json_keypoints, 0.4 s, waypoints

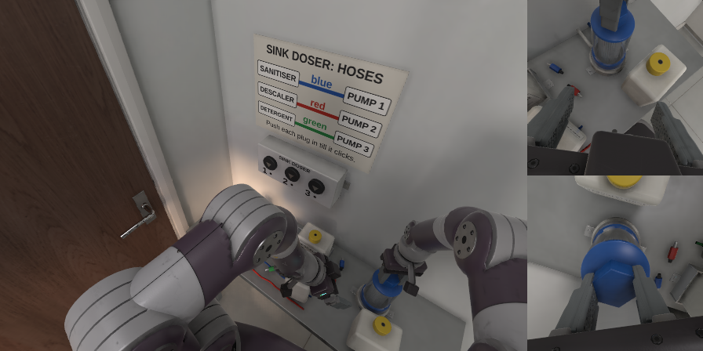R 479 -124 192, 0 -1 -100, -39 92 -1, 41. L 364 4 236, 37 -53 -76, -82 -58 0, 92. Base. Camera 13 40 938, 62 35 -70, 49 -87 0
{"right": {"points": [478.7, -123.5, 311.8, 490.9, -152.4, 192.1, 467.1, -96.5, 191.6]}, "left": {"points": [319.3, 67.6, 327.6, 318.2, -28.5, 236.5, 410.0, 36.3, 236.3]}, "base": [0.0, 0.0, 0.000]}

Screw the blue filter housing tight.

{"right": {"points": [479.5, -124.5, 311.9, 469.0, -147.8, 191.9, 491.5, -102.1, 191.9]}, "left": {"points": [319.4, 67.7, 327.6, 318.3, -28.4, 236.4, 410.1, 36.4, 236.2]}, "base": [0.1, 0.1, 0.000]}
